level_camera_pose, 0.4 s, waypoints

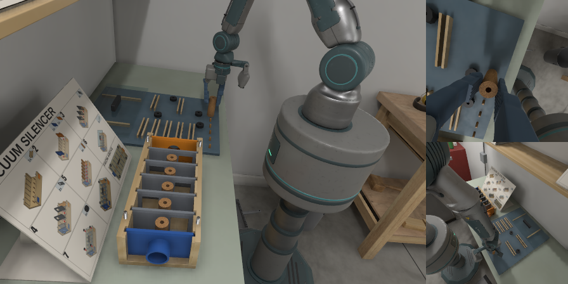R 90 539 1034, 0 100 0, 100 0 0, 29. Base. Camera 621, 8 58 81, 99 -14 0
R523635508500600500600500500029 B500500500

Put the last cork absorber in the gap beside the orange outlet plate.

R521610505500600500600500500000
